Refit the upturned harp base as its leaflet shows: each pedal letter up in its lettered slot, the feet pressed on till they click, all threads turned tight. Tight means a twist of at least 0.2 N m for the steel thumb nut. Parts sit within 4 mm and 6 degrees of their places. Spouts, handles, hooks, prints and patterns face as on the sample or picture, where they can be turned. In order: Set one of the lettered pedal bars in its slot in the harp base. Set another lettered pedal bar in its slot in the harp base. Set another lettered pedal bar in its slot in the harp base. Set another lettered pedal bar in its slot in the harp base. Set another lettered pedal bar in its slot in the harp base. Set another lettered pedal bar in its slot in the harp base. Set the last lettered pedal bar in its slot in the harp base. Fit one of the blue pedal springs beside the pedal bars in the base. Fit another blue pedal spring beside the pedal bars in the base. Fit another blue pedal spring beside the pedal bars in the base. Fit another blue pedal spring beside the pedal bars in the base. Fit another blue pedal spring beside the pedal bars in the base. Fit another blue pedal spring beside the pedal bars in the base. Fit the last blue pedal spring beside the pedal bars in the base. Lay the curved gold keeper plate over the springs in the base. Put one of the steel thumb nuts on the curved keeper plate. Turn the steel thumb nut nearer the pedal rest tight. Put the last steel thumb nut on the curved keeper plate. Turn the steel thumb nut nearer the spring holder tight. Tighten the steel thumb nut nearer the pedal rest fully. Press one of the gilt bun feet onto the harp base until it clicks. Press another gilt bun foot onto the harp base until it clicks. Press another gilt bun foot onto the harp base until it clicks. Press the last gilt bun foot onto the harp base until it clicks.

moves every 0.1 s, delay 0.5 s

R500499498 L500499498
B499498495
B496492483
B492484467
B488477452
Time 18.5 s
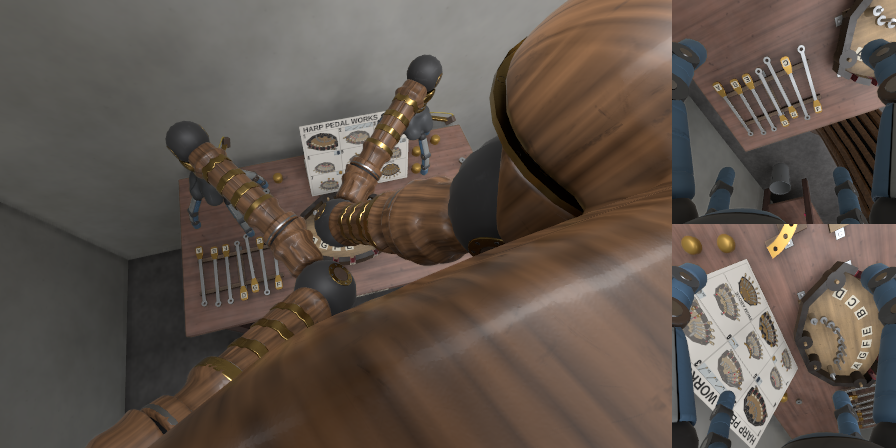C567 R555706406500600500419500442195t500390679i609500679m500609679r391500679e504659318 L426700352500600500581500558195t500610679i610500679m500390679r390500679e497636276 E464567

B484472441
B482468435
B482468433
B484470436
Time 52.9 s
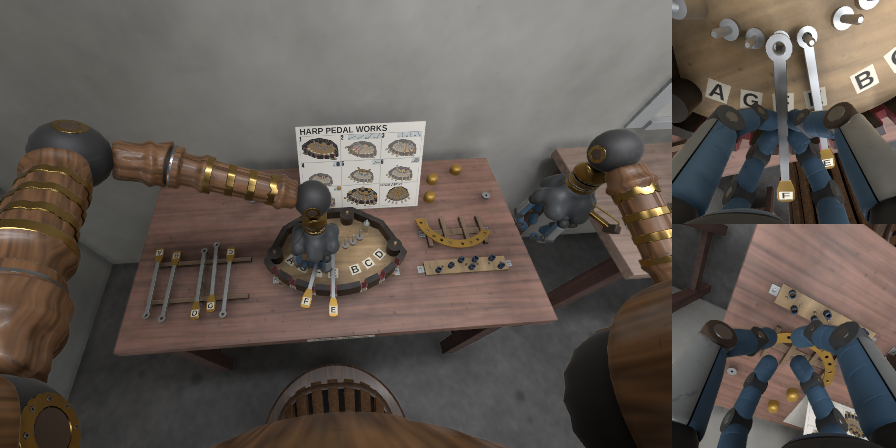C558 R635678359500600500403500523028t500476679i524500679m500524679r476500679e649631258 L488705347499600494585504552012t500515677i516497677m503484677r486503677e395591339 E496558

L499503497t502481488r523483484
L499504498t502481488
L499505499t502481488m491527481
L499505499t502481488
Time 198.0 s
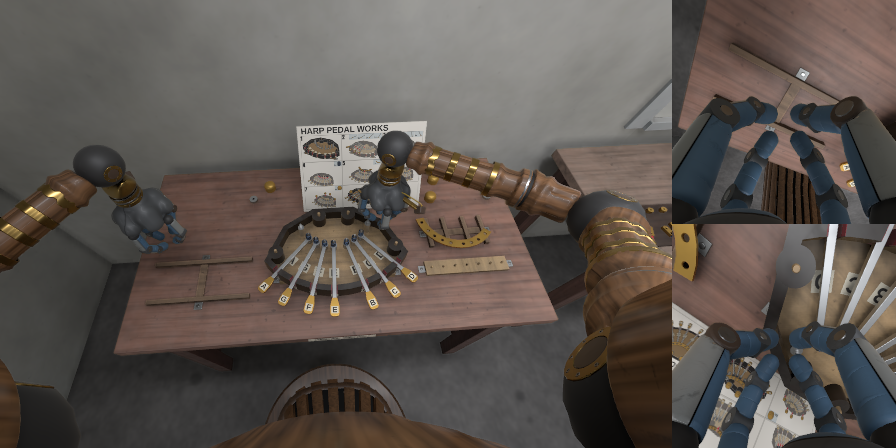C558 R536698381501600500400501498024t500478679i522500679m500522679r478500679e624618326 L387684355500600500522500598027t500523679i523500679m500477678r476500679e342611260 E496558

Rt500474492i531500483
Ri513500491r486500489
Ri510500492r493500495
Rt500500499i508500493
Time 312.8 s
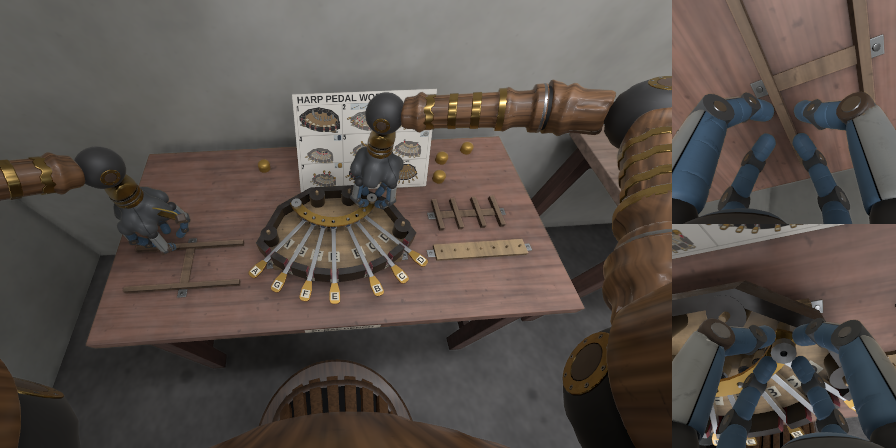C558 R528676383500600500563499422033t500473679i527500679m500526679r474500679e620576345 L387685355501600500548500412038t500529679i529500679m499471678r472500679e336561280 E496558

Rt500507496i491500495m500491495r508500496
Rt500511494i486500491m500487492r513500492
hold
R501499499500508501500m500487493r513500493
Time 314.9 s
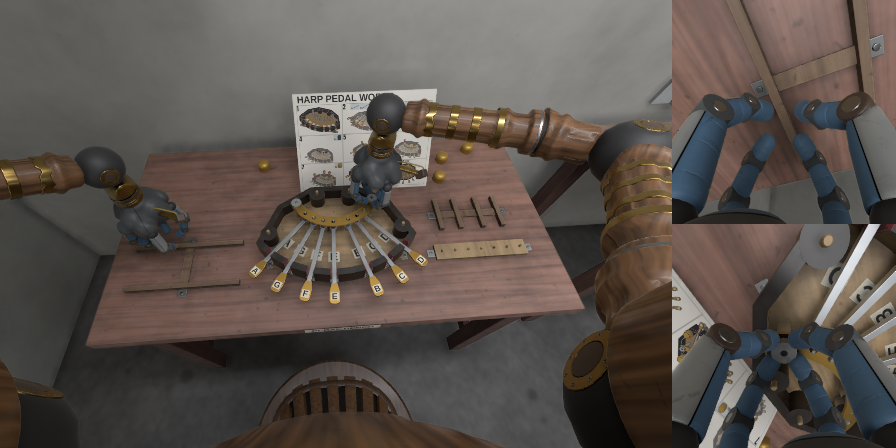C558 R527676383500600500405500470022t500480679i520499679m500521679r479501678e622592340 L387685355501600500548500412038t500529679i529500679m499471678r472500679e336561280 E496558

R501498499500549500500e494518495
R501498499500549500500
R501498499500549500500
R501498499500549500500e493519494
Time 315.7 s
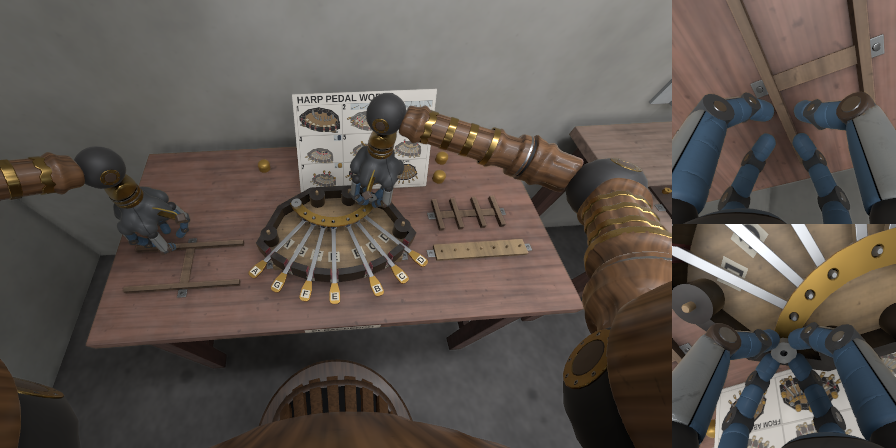C558 R527676383500600500462500592022t500479679i521500679m500521679r479500678e620608334 L387685355501600500548500412038t500529679i529500679m499471678r472500679e336561280 E496558

R501498499501551500500e488522492
R501498499501551500500
R501498499500552500500e485522491
R501498499500553500500
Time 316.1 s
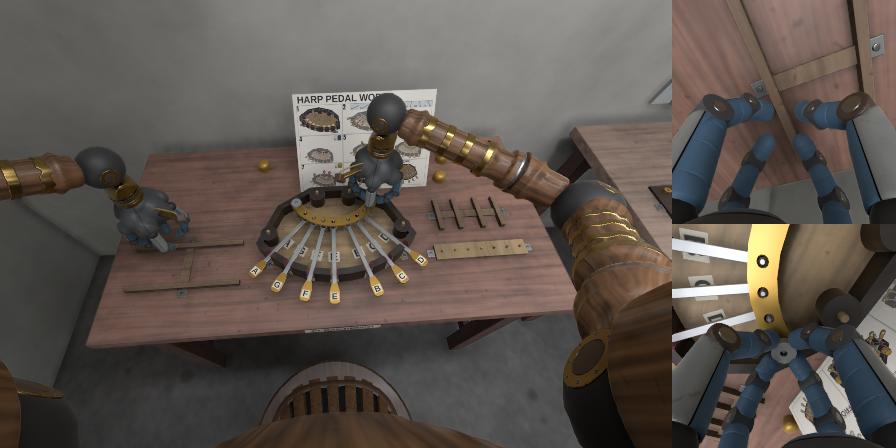C558 R527676383499600500536501593022t500479679i521500679m500521679r479500678e617618330 L387685355501600500548500412038t500529679i529500679m499471678r472500679e336561280 E496558

R501498499500546499500e484519492
R501498498500535499500
R501498498501521500500
R501498499501508500500
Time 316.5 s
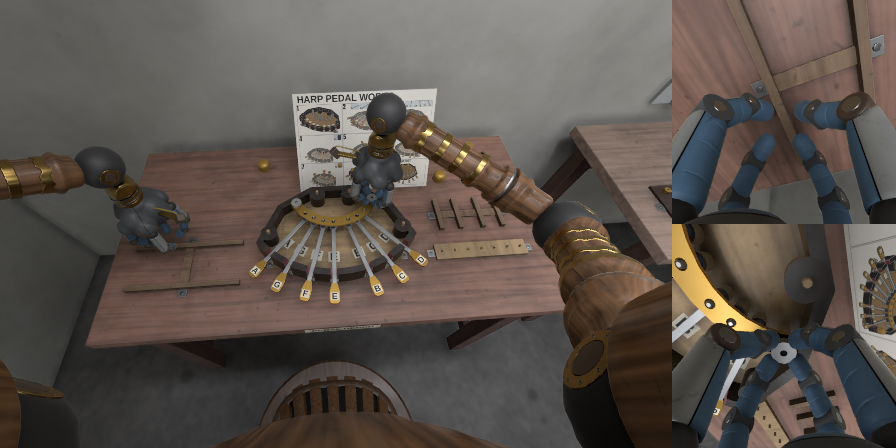C558 R527676383500600500591500541022t500479679i520500679m500521679r479500678e612628326 L387685355501600500548500412038t500529679i529500679m499471678r472500679e336560280 E496558

hold
hold
R501499499500500500500
hold
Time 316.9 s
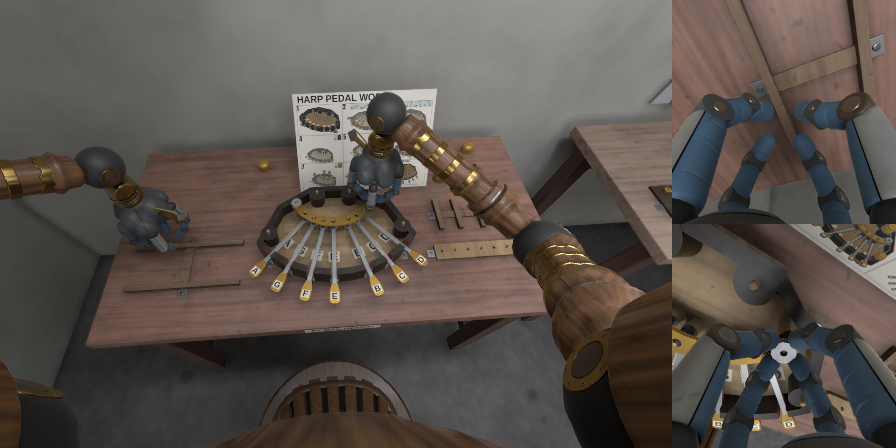C558 R528676383500600499597500474022t500479679i521500679m500521679r479500678e605637321 L387685355501600500548500412038t500529679i529500679m499471678r472500679e336561280 E496558

R501499499
hold
hold
Rt500508496i488501494m498488494r511499494
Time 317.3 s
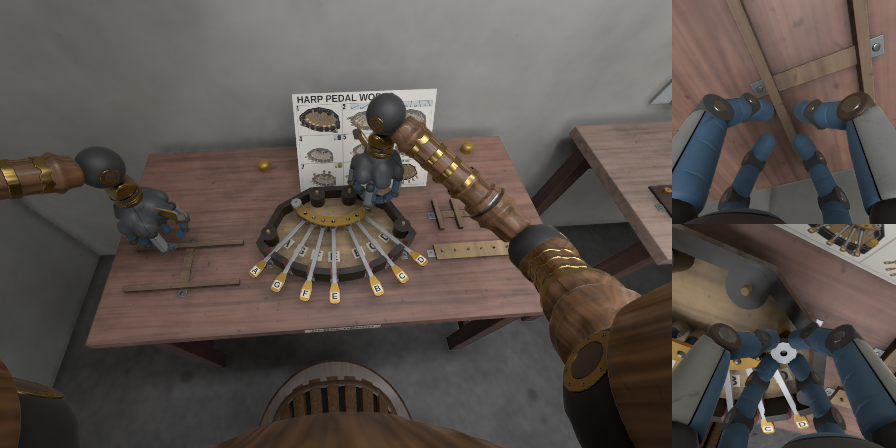C558 R528676383500600500594500467022t500479679i520500679m500521679r479500678e605639321 L387685355501600500548500412038t500529679i529500679m499471678r472500679e336561280 E496558

Rt500504498i495500497m499495497r505499497
Rt500499500i501500500m501500500r499500500
Rt500499500m500501500
Rt500498500i502500500m500501500r499500500
Rt500498500i502500500m500502500r498500500
Rt500496500i504500500m500504500r496500500
Ri503500500
Rr498500500
hold
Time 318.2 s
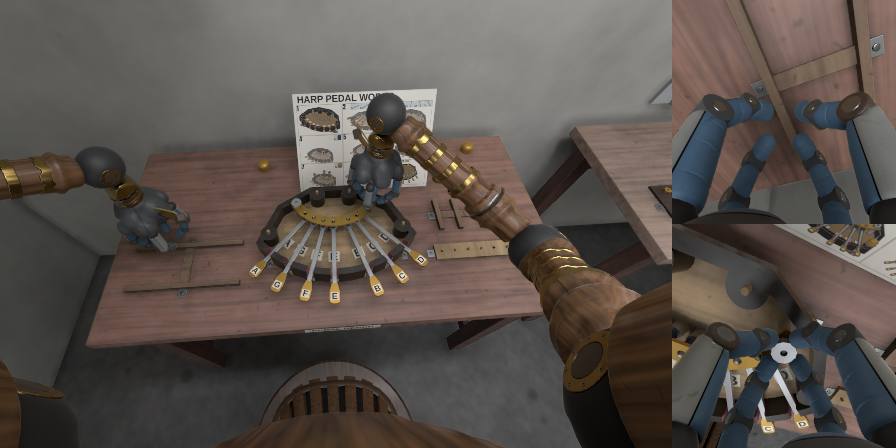C558 R528676383500600500595500467025t500477679i522500679m500523679r477500679e605639321 L387685355501600500548500412038t500529679i529500679m499471678r472500679e336561280 E496558

hold
R501499499500492500500
R501499499500480500500
R501500499500466500500e512484509
R501500499500454501500
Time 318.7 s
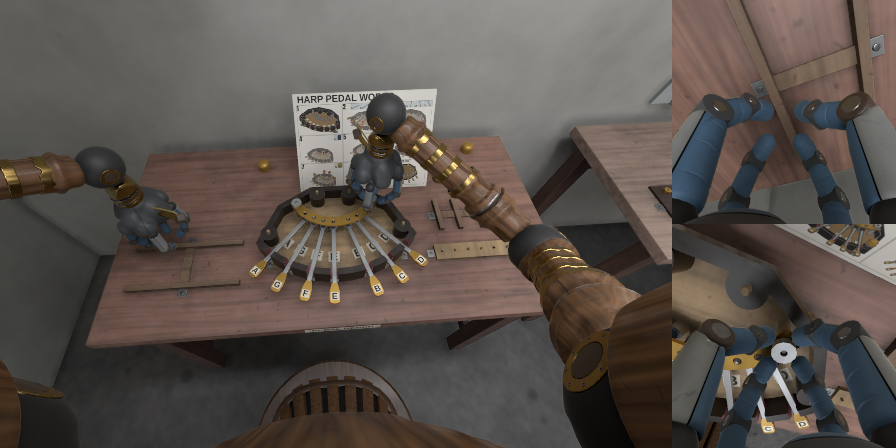C558 R528676383500600500595500467033t500474679i526500679m500526679r474500679e605639321 L387685355501600500548500412038t500529679i529500679m499471678r472500679e336561280 E496558

R502499499500449501500e516475513
R501499499500449500500
R501499499500449500500e513474513
R501499499500449501500
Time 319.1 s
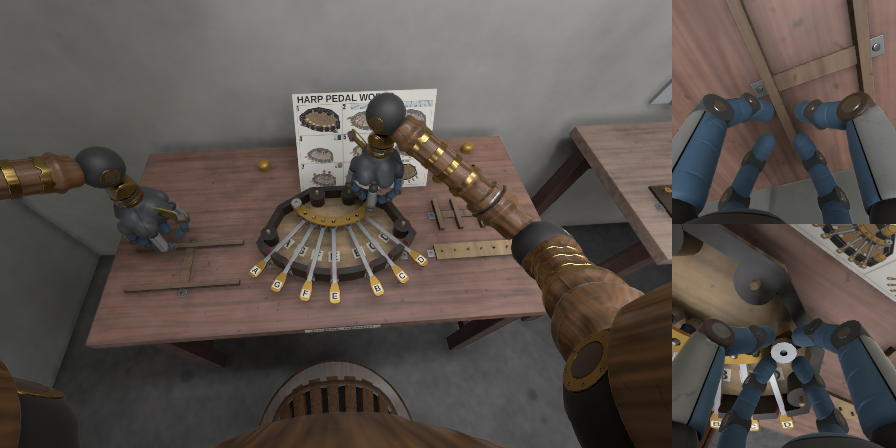C558 R527676383500600500599500488033t500474679i526500679m500526679r474500679e606637322 L387685355501600500548500412038t500529679i529500679m499471678r472500679e336561280 E496558

R502499499500449501500e511475511
R501499499500449501500
R501499500500449500500e507476511
R501499499500450500500
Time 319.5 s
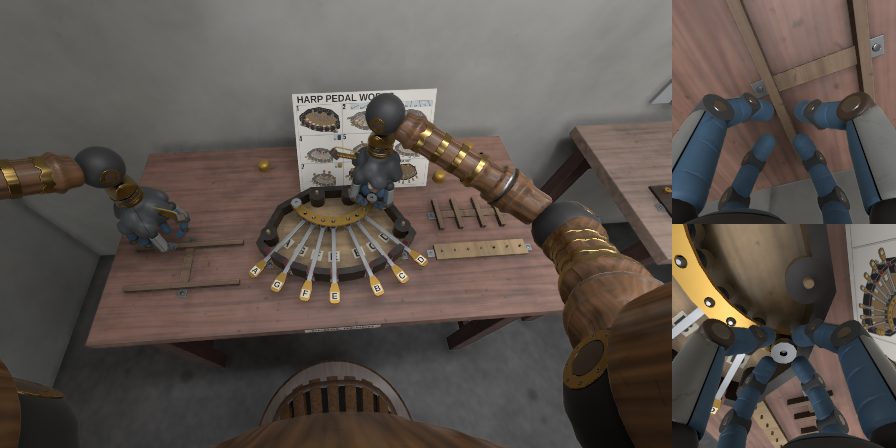C558 R527676383501600500580500560033t500474679i526500679m500526679r474500679e612627327 L387685355501600500548500412038t500529679i529500679m499471678r472500679e336560280 E496558

R501499499500451500500e504478509
R501499499499452500500
R501499499499452500500e503479509
R501500499500451501500
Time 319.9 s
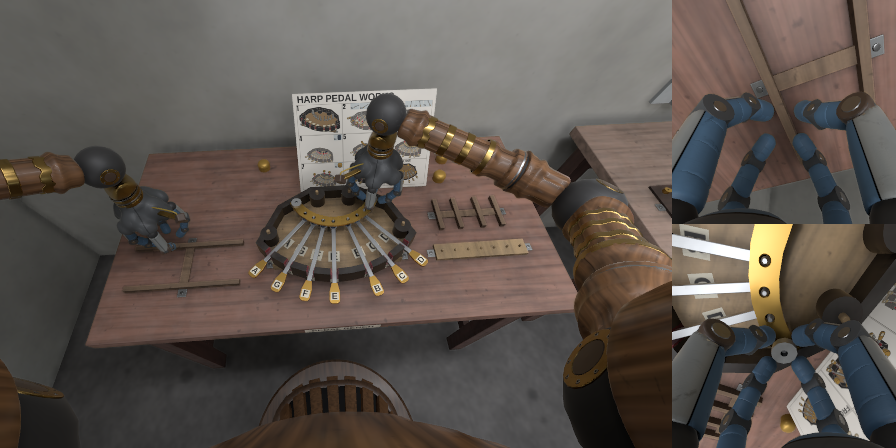C558 R527676383500600501515500599033t500474679i526500679m500526679r474500679e618616331 L387685355501600500548500412038t500529679i529500679m499471678r472500679e336560280 E496558

R501499500500451501500
R501499499500451500500e501480508
R501499499500451500500
R501499499500451500500
